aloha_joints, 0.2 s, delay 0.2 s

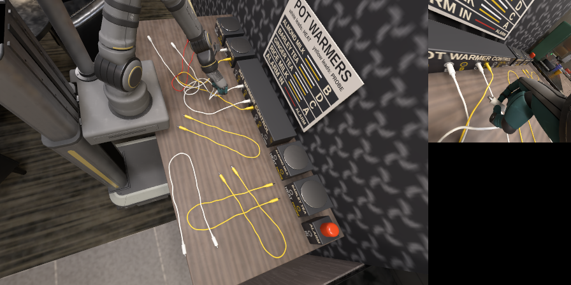R joints -47 19 -31 135 -56 33 135, 405 4 893, 9 5 -99, 42 -91 0, 1, tips 14 29 90, 15 47 92, 5 37 53. Torso joints 570. Base. Camera 108 -474 1591, 26 34 -90, 94 -31 16
[-0.824, 0.325, -0.535, 2.351, -0.981, 0.568, 2.362, 0.01, 0.014, 0.029, 0.090, 0.015, 0.047, 0.092, 0.005, 0.037, 0.053, 0.570, 0.000, 0.000, 0.000]

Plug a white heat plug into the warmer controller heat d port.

[-0.504, 0.548, -0.562, 2.127, -0.779, 0.522, 2.211, 0.00, 0.016, 0.044, 0.081, 0.019, 0.032, 0.082, 0.005, 0.037, 0.053, 0.570, 0.000, 0.000, 0.000]
